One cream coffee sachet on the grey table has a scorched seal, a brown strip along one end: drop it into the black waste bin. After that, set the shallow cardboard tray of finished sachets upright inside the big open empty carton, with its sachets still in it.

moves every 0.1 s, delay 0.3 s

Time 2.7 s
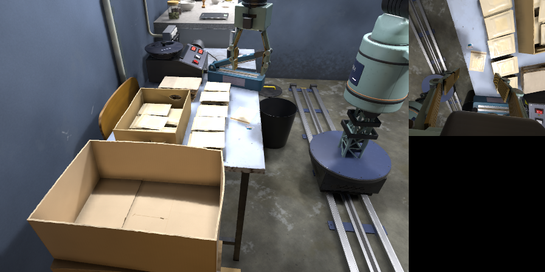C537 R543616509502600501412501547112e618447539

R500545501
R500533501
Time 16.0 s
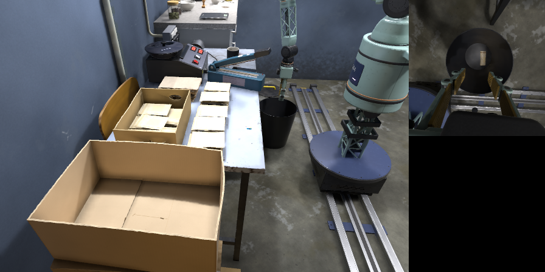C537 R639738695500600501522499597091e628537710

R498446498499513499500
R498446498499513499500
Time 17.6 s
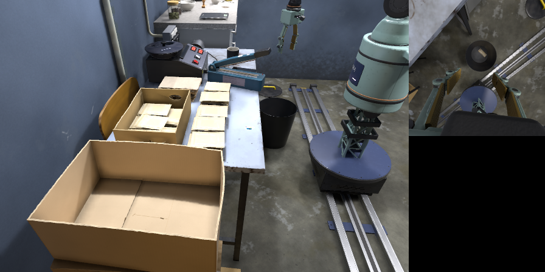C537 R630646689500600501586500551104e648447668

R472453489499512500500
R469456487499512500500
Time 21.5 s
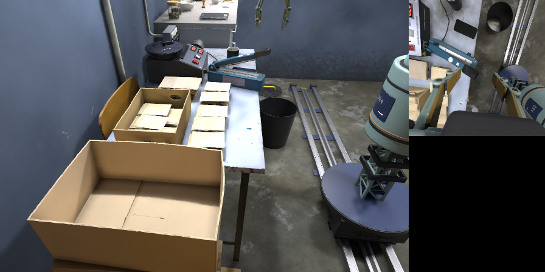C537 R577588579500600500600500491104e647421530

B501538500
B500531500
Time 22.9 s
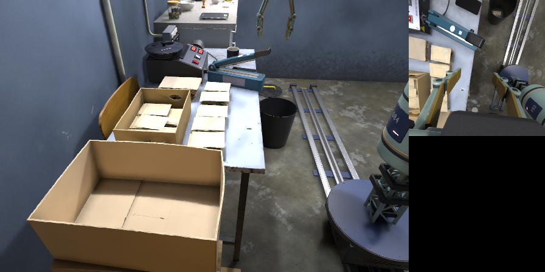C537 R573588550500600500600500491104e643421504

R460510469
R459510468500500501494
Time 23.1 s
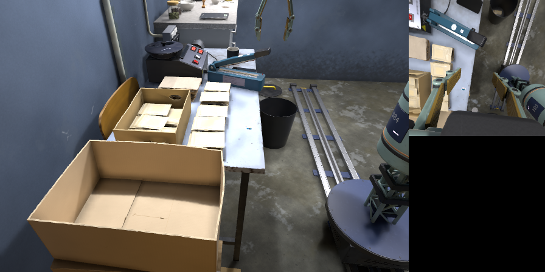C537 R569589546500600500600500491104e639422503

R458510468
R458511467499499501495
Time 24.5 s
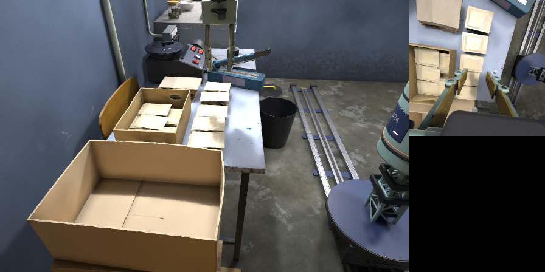C537 R508605498502600501600498491061e596449480

R459516469
R460521470500500502497
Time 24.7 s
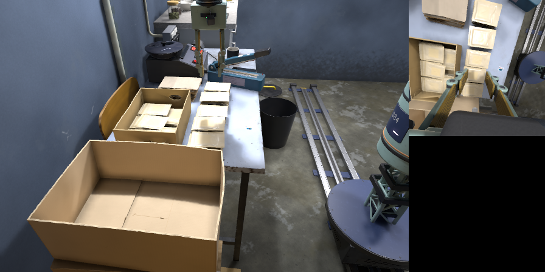C537 R499607491502600500600498491055e591454477

R467528475
R474533480
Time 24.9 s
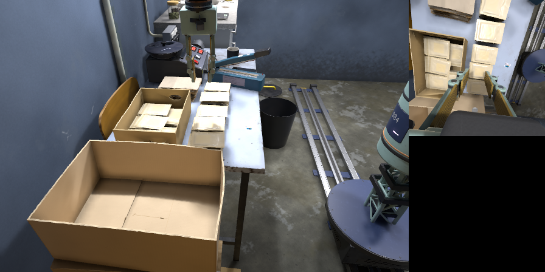C537 R490609484502600500600498491050e585461473

R483529488
R490521493
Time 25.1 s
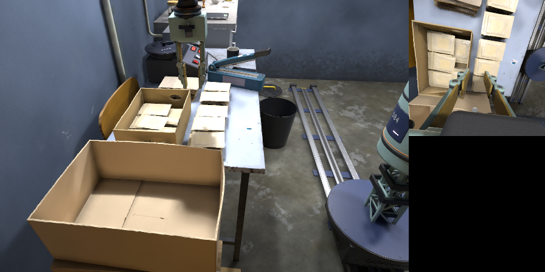C537 R482614478502600501600498491047e579469470

R496510498
hold
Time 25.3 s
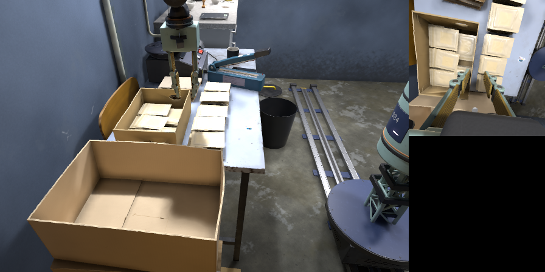C537 R477621474502600501600498491047e575475468

R500500501
hold
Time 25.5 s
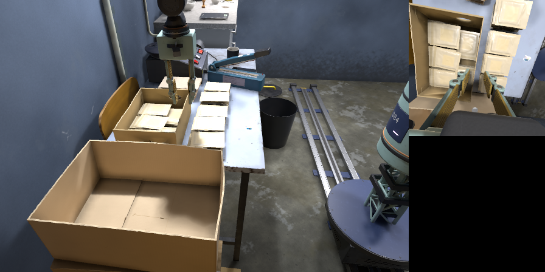C537 R476625473502600501600498491047e573477468

hold
hold
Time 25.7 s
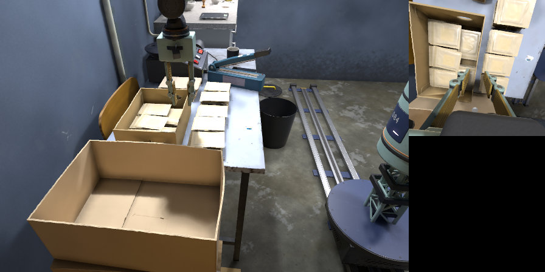C537 R475625473501600501600499491047e574476468

hold
hold
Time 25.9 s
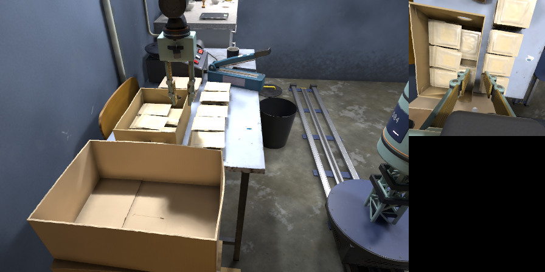C537 R476625473500600500600500491047e574476468

hold
R500506505
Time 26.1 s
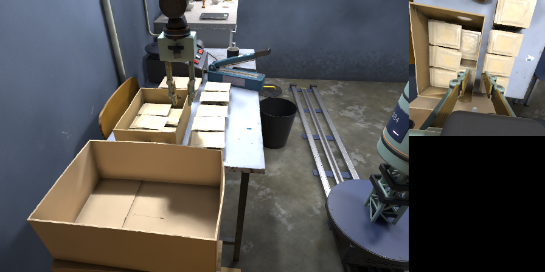C537 R476625473500600500600500491047e574476468

R500514509500501500491
R500527509
R500535504499501500483
R500538501
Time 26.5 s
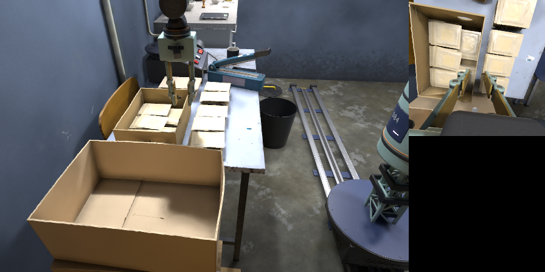C537 R476627475500600500600500491047e573477469

R500533501500500501491
R500525501
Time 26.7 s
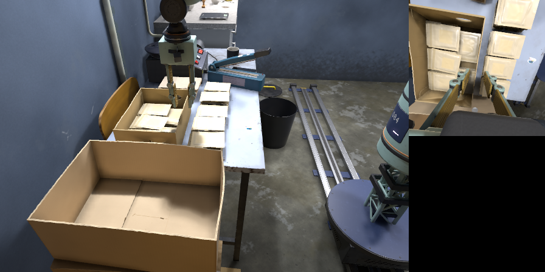C537 R476633476501600500600499490042e571482470

R501518500
R500510500
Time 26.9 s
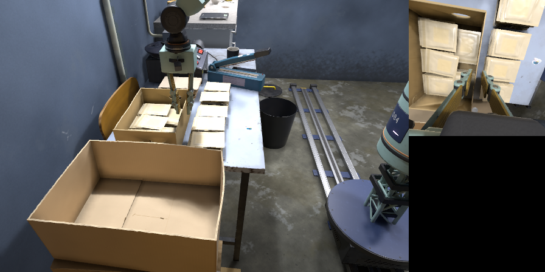C537 R476641476501600499599499490028e568486470

R500503500
hold
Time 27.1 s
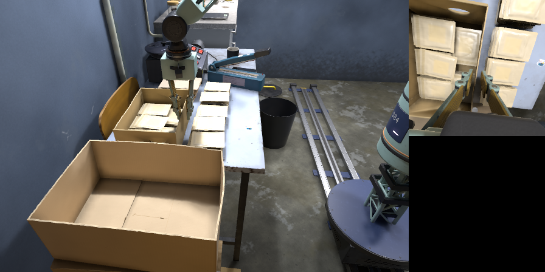C537 R476646476501600500600499490026e567488470

R500499500500500500474
hold
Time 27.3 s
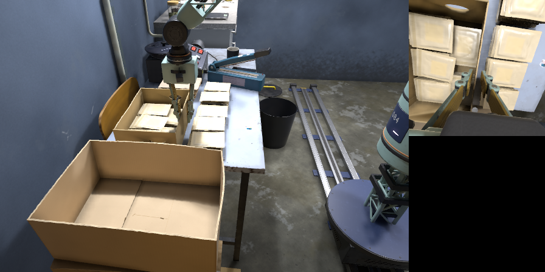C537 R476648476500600500600500490026e567489470

hold
hold
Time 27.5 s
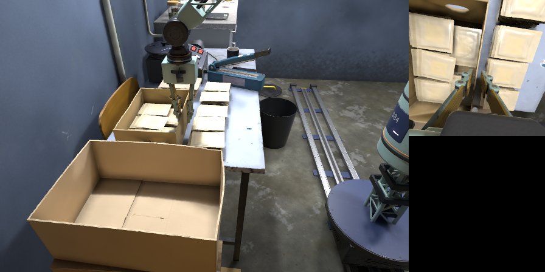C537 R476648476500600500600500490026e567489470

hold
hold
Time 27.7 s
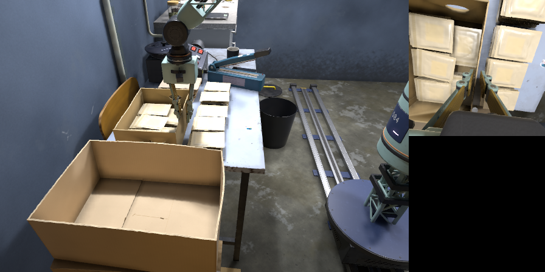C537 R476648476500600500600500490008e567489470

hold
hold
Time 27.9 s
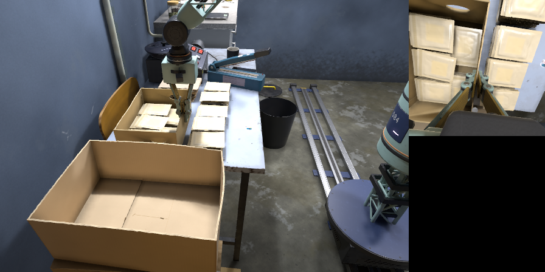C537 R476648476500600500600500490003e567489470

R500491500
R500479500
R500463500
R499453500
R499444500
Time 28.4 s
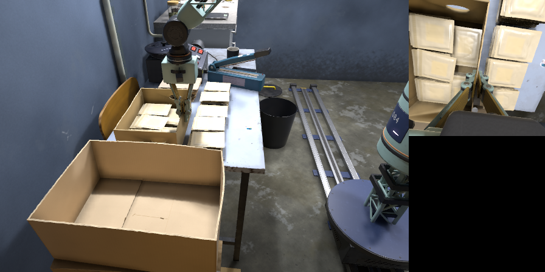C537 R476646476500600500600500490003e568487470

R499441499
R499444496
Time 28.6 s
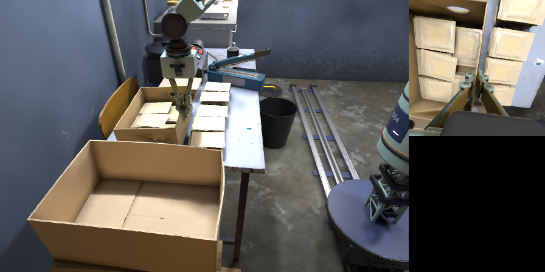C537 R476638476503600499599497490005e570483470

R499449492500499503500
R498460488501493503500
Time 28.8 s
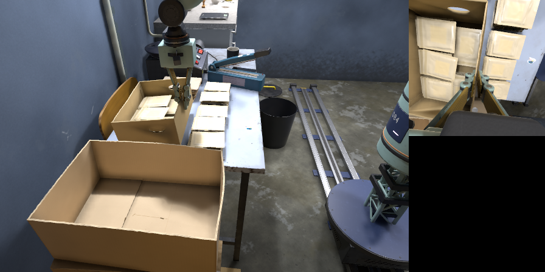C537 R476626476502600499599498490005e574476470

R498472485501486502500
R499484482500483502500
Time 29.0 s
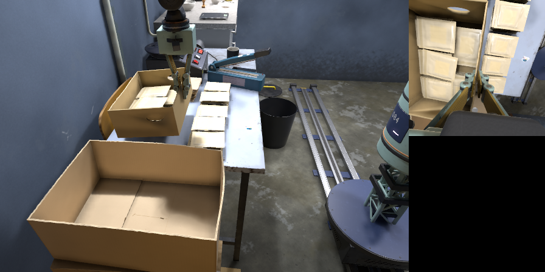C537 R476615475502600499600498490005e577471469

R498490480500483502500
R498494478500483503500
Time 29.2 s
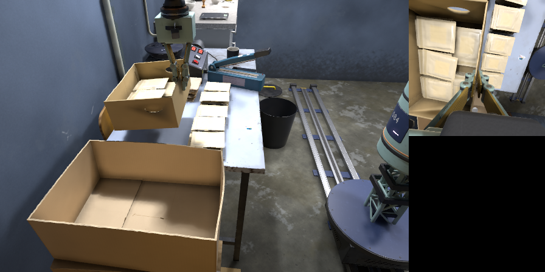C537 R476608473501600500600499498005e579468467

R497496477500483503500
R496497476500483503500
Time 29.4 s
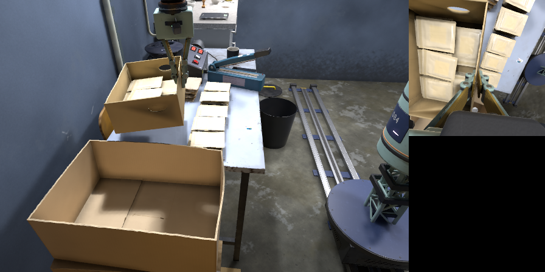C537 R476605469502600500599498511004e579468464

R495497475499484504500
R494498475499484504500
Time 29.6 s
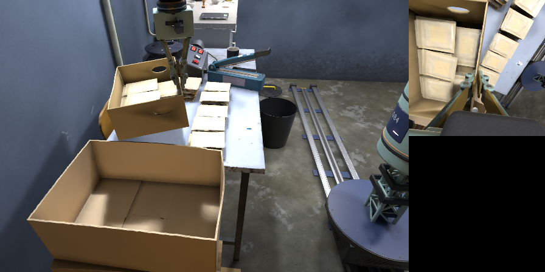C537 R475605464502600500597498525004e579468462

R494498474499483504500
R492498474499483503500
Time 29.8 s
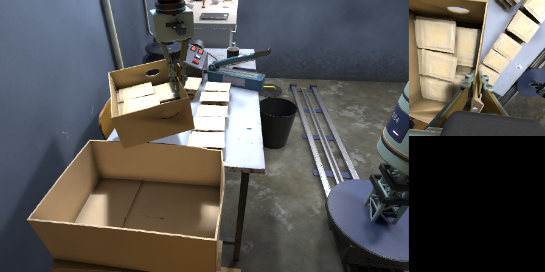C537 R474604459502600501593498537004e579468458

R491498474499483502500
R489498473498483503500
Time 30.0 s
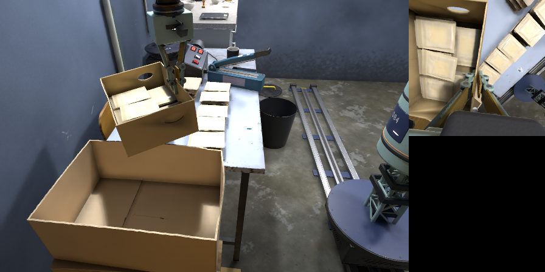C537 R473604453501600501587499549004e579469455

R489498472498483503500
R489497471498483503500
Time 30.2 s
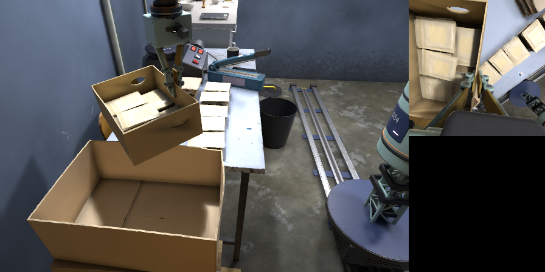C537 R471604448501600501580498560004e577471452

R487498470498483503500
R487499469498483503500
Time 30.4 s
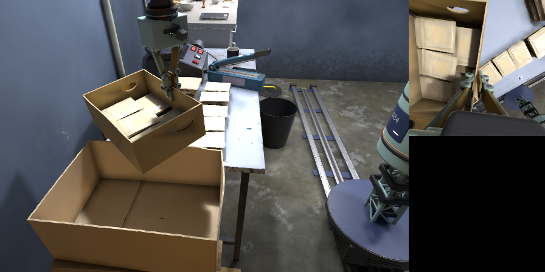C537 R469604442501600501571498570004e576473449

R486498468498483503500
R486498468498483503500
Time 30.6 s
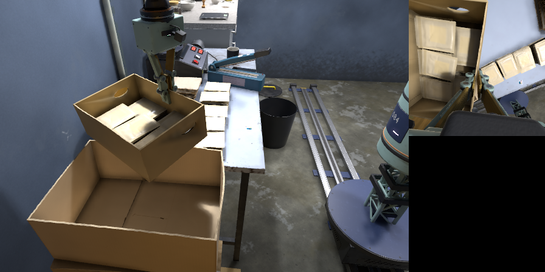C537 R467604436502600501561498579004e574476445

R484498467498483503500
R485498466497483502500
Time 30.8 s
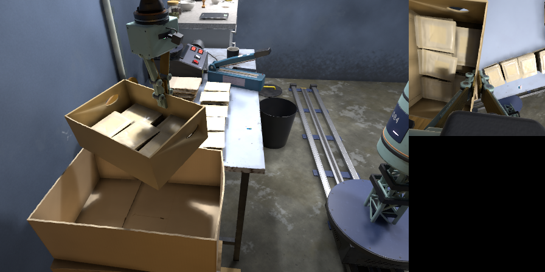C537 R464604429501600502550498587004e573480441

R485499467497484502500
R487499472497487502500
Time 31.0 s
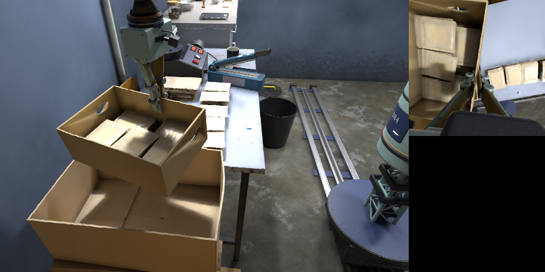C537 R461604422501600502537498593004e571484437

R490498479497490503500
R495498489
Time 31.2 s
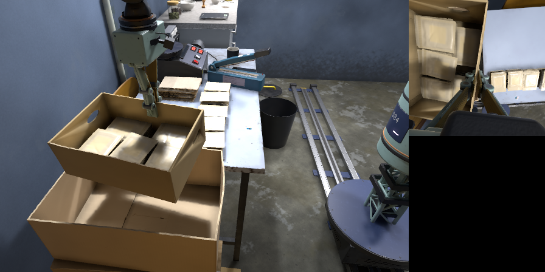C537 R458604415501600502525498597004e569490433

hold
hold
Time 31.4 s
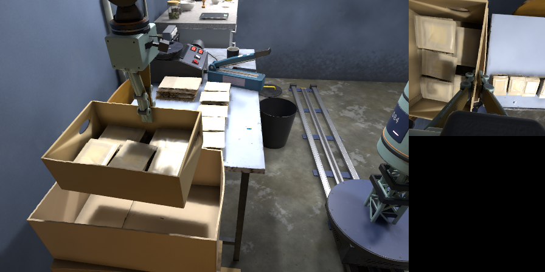C537 R455604410501600503516497599004e568493430

R500506499
R500517496
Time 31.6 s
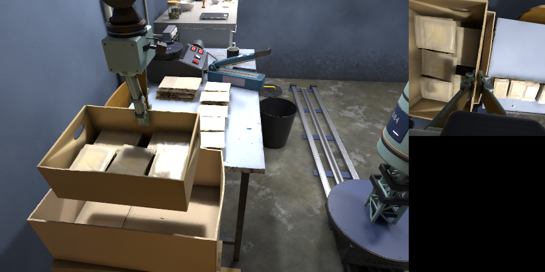C537 R454605408499600503513497599004e568493430

R500532495497500500500
R500540495497500500500
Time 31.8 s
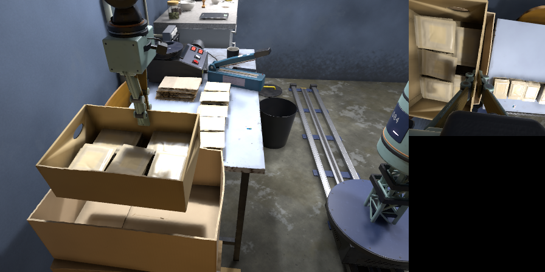C537 R455604408499600502513498599004e568492430

R500547498
R500550499
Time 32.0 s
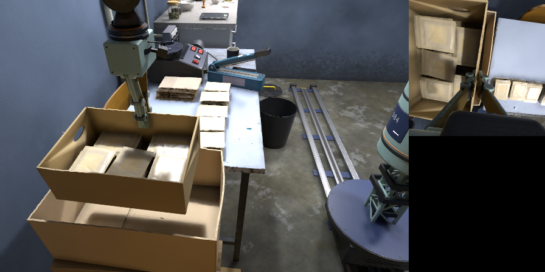C537 R454610407499600502513499599004e567496429

R500549500
R500549500
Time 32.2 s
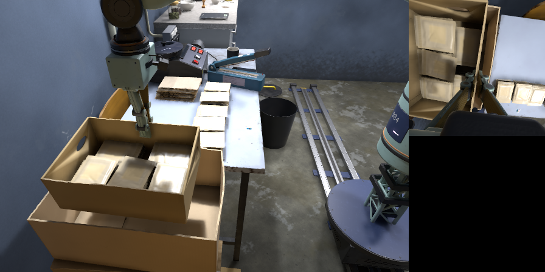C537 R454620406499600501514499599004e565500428

R501545501
R500539500
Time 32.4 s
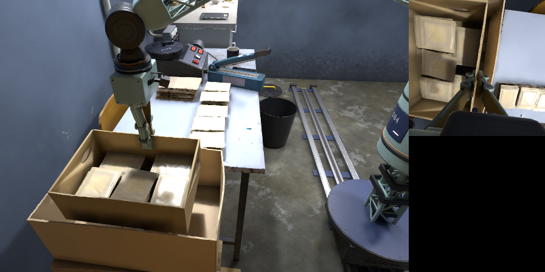C537 R454631406499600501514499599004e563506428

R500529500
R500521500
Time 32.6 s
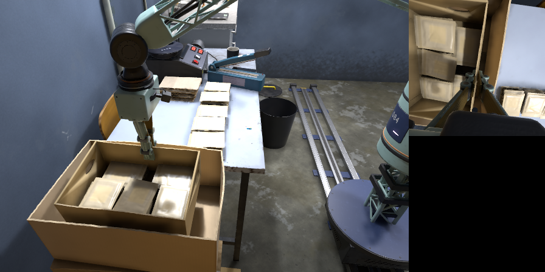C537 R454642406499600501514499599004e561512428

R501515500
R500514500
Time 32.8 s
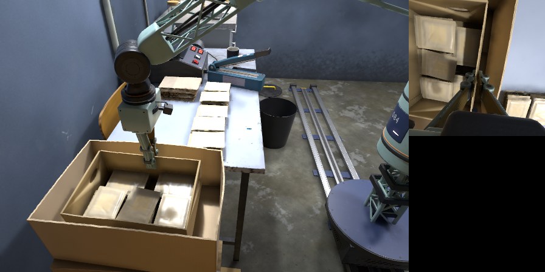C537 R454650406499600501514499599004e559516427

R500513500
R500513500
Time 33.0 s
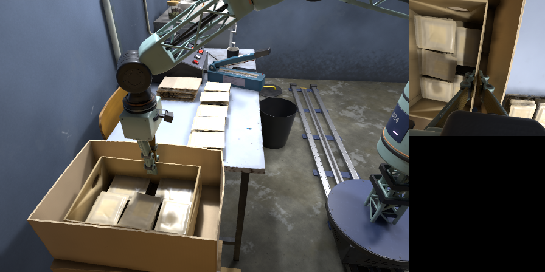C537 R454654406499600501513499599004e559518427

R501507500
R500502500499500500500
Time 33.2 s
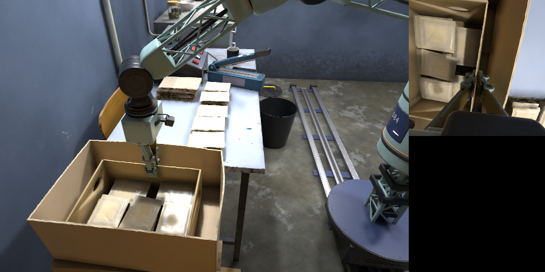C537 R454658406499600501513499599003e558520427

hold
hold
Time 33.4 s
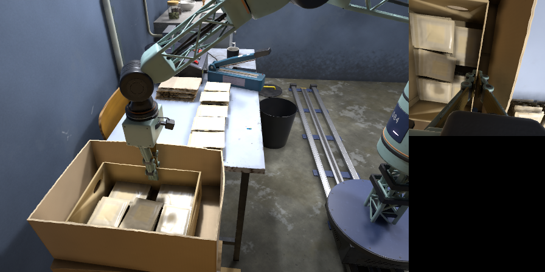C537 R454660406499600499513501599003e558521428

hold
R500501499501500499520
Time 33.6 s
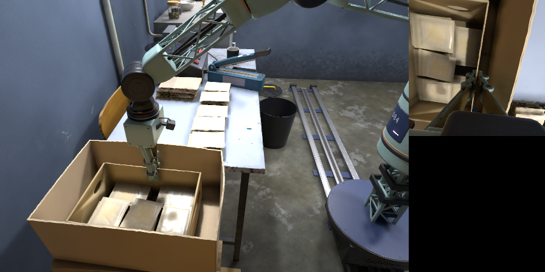C537 R454661406499600499513502599003e558521429

hold
hold
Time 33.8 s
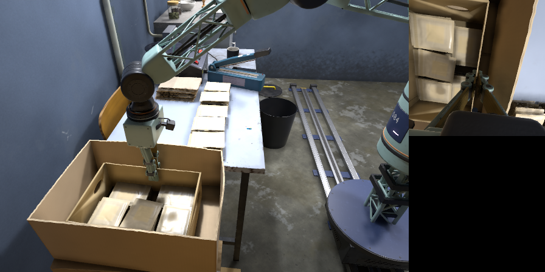C537 R454661406499600499513501599003e558521428

R501501500
hold
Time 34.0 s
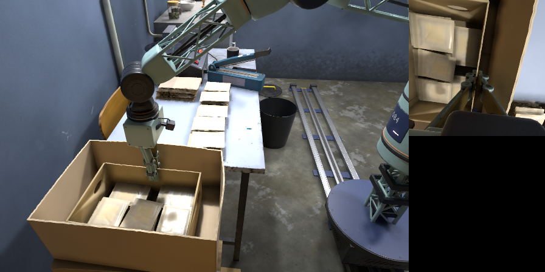C537 R454661406499600500513500599003e558522428

hold
R500498500
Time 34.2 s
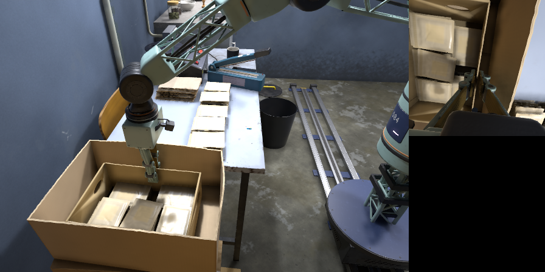C537 R454661406500600500513500599025e558523428

R500490500
R500479500
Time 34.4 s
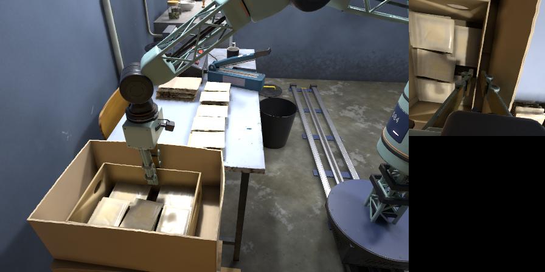C537 R455661406500600500513500599026e558522428

R500464500
R500455500
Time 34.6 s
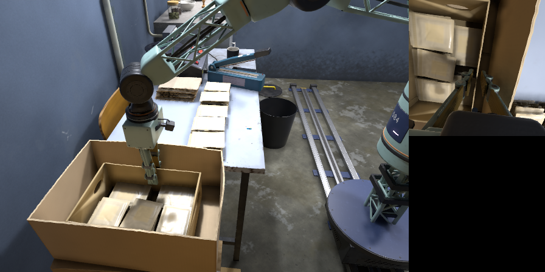C537 R455660406500600500513500599026e558521428

R500447500
R500445500500500499532
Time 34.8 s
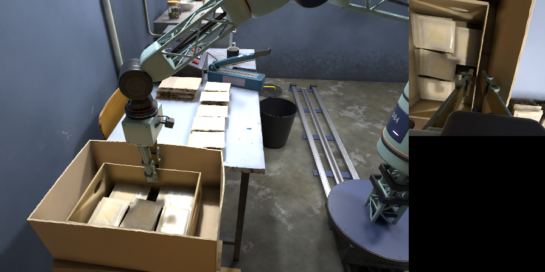C537 R455655406499600500513500599026e559517428

R500445500
R500446501500500499540
